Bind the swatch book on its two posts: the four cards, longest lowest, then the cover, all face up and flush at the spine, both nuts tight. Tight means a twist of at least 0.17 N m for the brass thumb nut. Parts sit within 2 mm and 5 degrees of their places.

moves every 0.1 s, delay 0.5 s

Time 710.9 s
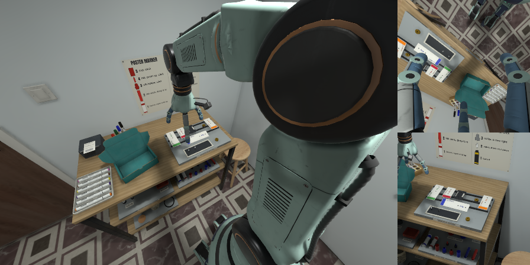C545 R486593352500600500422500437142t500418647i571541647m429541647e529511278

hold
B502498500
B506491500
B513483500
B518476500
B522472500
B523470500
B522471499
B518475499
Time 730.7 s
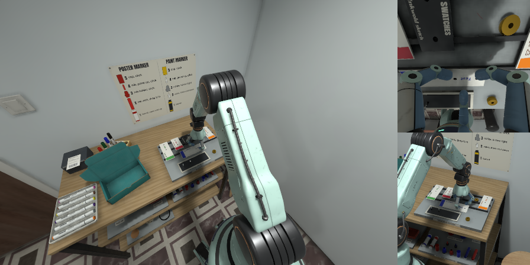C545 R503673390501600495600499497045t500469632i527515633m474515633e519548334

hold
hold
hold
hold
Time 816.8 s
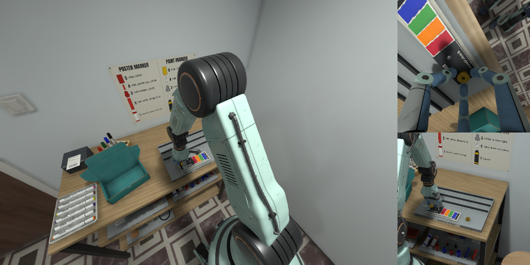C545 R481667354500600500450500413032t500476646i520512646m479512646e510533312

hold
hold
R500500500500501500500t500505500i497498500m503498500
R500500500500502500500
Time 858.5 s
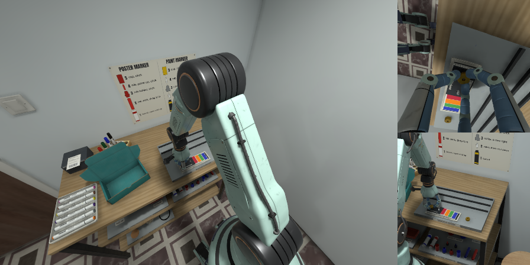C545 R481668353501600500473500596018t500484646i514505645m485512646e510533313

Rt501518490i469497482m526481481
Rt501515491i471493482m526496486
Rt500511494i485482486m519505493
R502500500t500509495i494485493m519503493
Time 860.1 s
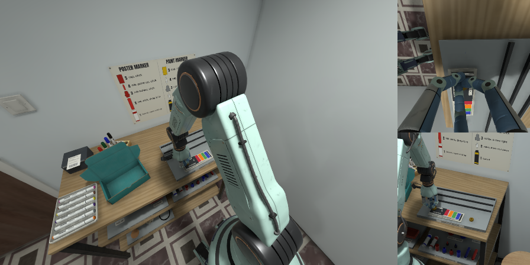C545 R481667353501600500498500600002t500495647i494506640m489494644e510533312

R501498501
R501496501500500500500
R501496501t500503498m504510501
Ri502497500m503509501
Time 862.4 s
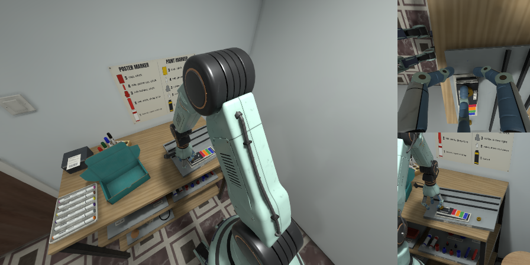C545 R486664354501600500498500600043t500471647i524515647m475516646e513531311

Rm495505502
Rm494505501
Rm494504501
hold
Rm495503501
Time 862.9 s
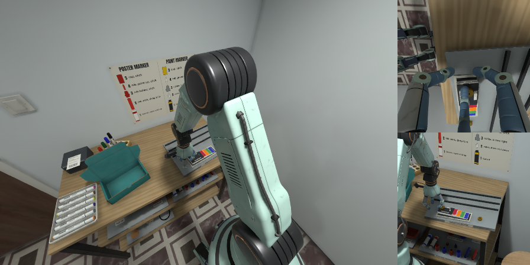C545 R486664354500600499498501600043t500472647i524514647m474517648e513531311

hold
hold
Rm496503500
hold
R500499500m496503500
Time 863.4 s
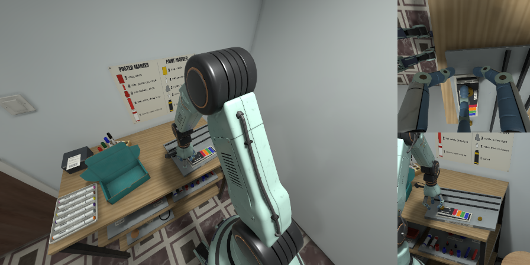C545 R486664355500600499498501600042t500472647i524514647m475516648e513531311

Rm497503501
R499500499m499501500
Rm503497499
R499500498m504497499
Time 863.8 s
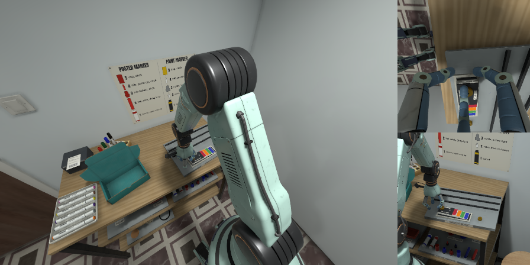C545 R486664355500600500498500600042t500472647i524514647m474515647e513531311

R498500498
R498500498
Rm501499500
R499500499
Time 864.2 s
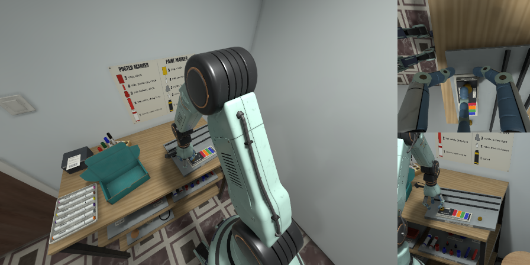C545 R486664354500600500498500600044t500472647i524514647m472518648e513530311

hold
hold
hold
hold
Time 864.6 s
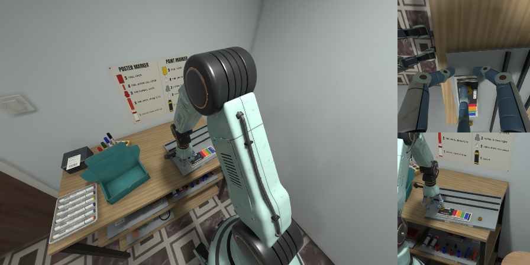C545 R485664354500600500498500600041t500472647i524514647m475515647e513530311

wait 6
R500499501t500503499i497498499m503498499
R501498501500501500500t500511496i487492494m514492494
R503497502500504500500t500505499i494496498m506497498
R506497505500507499500t500511496i486492494m514492494
R510498509500513499500t500495502i506503503m494504503
R515499513500518499500
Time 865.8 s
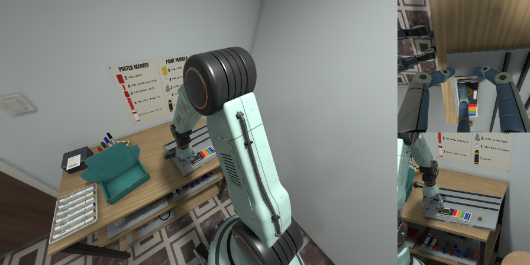C545 R485664353500600500498500600040t500472647i524514647m476514647e513530311

R517500515500520500500
R516501514500519500500
R512503511500515499500
R507504507500510499500
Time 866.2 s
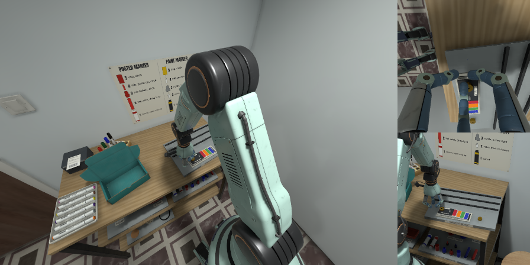C545 R487663355501600500506500600015t500483643i513507642m488507642e514530311

R503503503
R501502501
R501501500500500500500
hold
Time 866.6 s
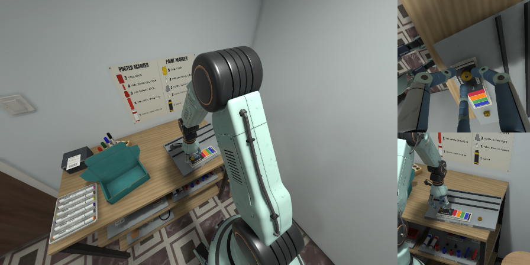C545 R494663361501600499534500594034t500475646i522512646m479513646e516531313

R500500500
hold
hold
R500501500t500502499i497499499m503498499
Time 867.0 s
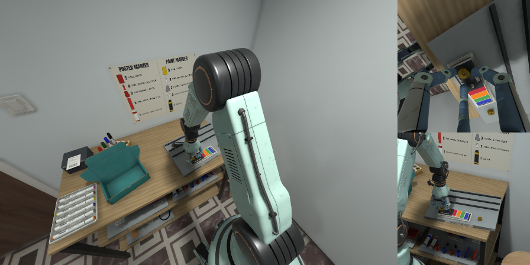C545 R495664362502600499539500592035t500475646i522512646m479513646e516532315

R500502500t500511496i486492494m513492494
R500505500t500504499i494497498m505497498
R500507500t500512496i485492493m514491493
R500506500t500495503i507504504m493504504
R500505499i509505505
Rt500491504i514508507m488507506
R500505500t500496501i516508507m487507506
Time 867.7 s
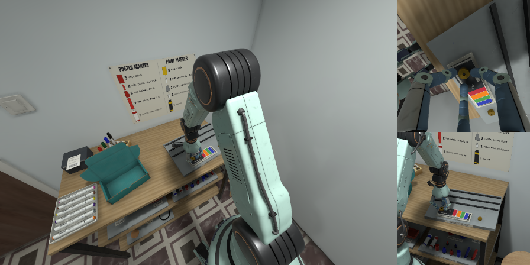C545 R495665362502600499539500592026t500478645i518510645m482511645e516532315

Rt500499500i517509507m485507506
Ri519510508m484508507
Ri520510508
Ri522511508m500501500
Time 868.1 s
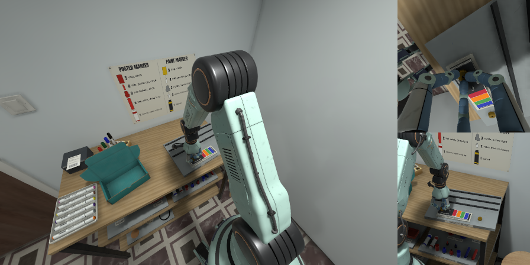C545 R495667362502600499539500592014t500480646i510506642m490507642e516533317

Ri523512508m505497498
Ri525513509
Ri526514509m503498499
Ri527515509
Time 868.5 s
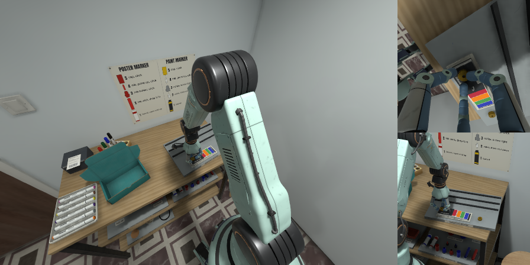C545 R495666362501600500539500592027t500476647i512507642m478513647e516533317

Ri529516509
R499505501i530516509
R499504502i531517509
R498502502i532517508
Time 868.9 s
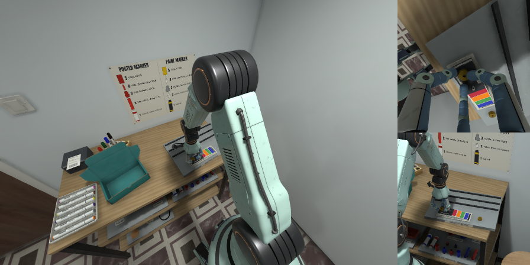C545 R495666362501600500539500592027t500476647i513508643m478513647e516533317

R498500502i527515506
R500495500i490494497
R501495499i479489495
Ri480489495
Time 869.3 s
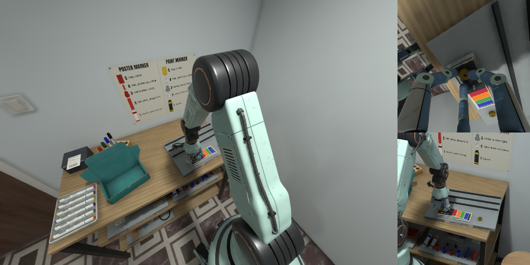C545 R495666362501600499539500592028t500476647i515509644m479512647e516532316

hold
hold
hold
hold
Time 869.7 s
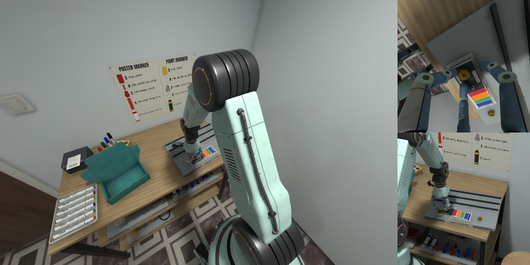C545 R495665362502600499539500592043t500476647i536520651m479512647e516532316

Rt500497500i502501500m498501500
hold
hold
Ri501501500
hold
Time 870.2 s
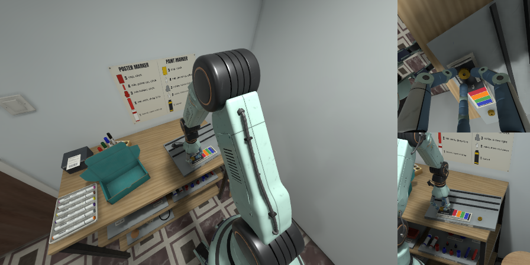C545 R495665362502600499539500592032t500476647i521512647m479512647e516532315

R500500501
R499502501
R499505501
R500506500
R500505500
R500504500
R500503500
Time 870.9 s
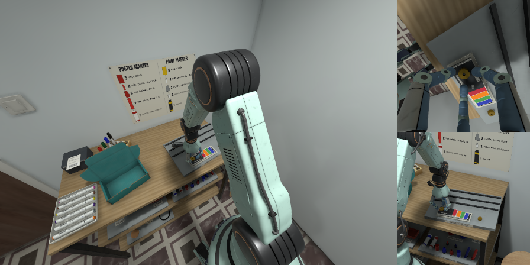C545 R495665362502600499539500592037t500473647i523513647m477513647e516532315

hold
hold
hold
hold
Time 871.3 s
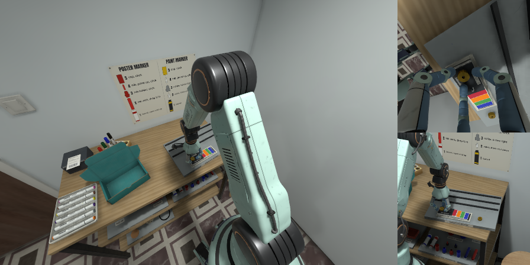C545 R495667362502600499539500592037t500473647i523513647m477513647e516533317

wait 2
Rt500512500i490494500m510494500
R501501499t500506498i493496497m508496497
Rt500504500i496498500m504498500
Rt500501500i499500500m503499500
Rt500510497i489493495m512494495
Rt500518491i478487487m522488486
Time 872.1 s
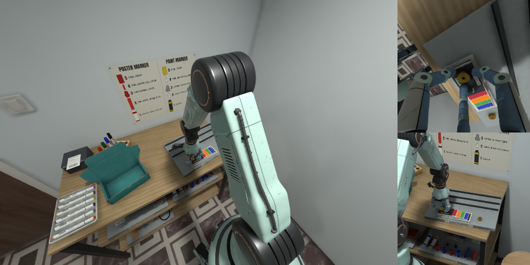C545 R495668362502600499539500592036t500474647i523513647m477513647e515534317

Rt500522488i473485482m526485481
Ri475485482
Ri475485483
hold
R500499500500502500500
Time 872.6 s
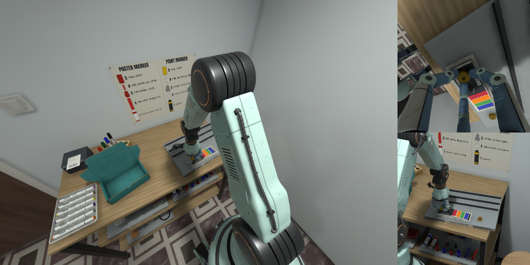C545 R495668362502600499539500592021t500481646i516510646m485509647e515534317

R500499500500509500500
R500499500500514500500
R500500500500510500500t500518491i478487486m522487486
R500500500500504500500t500514493i481491490m516489490
Rt500516492i478490487m518487488
Rt500519490i475489485m520485486
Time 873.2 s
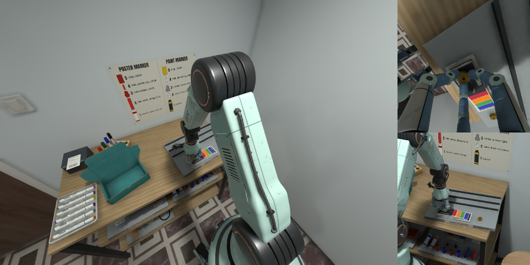C545 R495668362502600499542500591018t500483646i515509645m486508646e515534317

R500499500500501500500t500521489i473488482m522483483
R500499500500507500500
R500500500500512500500
R500500500500509500500t500520489i472489482
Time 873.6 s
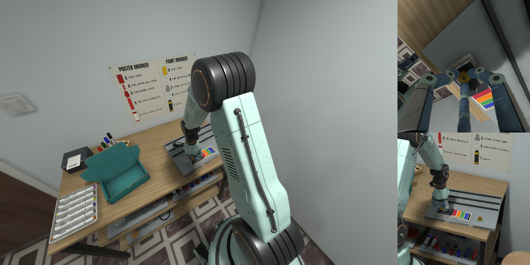C545 R495668362501600499553500585018t500483646i516507646m487509645e515534317

hold
Rm521481484
hold
R500499500500501500500
R500499500500506500500i471491482m520481484
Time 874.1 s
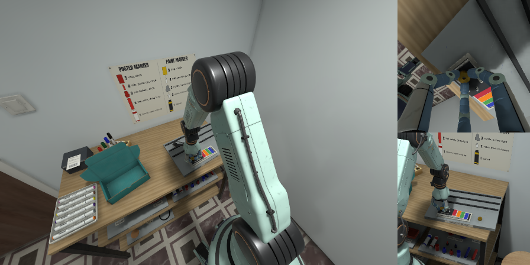C545 R495668362501600499560500580018t500483646i517507646m488510645e515534317

R500500500500509500500
R500500500500507500500
Ri470492482m519479484
hold
Ri469493482m518478484
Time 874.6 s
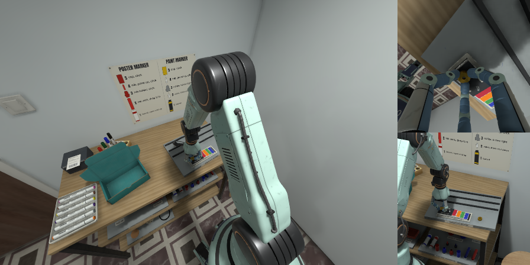C545 R495668362501600499563500578018t500483646i517507646m488510645e515534317

R500499500500502500500
R500499500500505500500
R500500500500508500500i469494481m518477483
R500500500500507499500
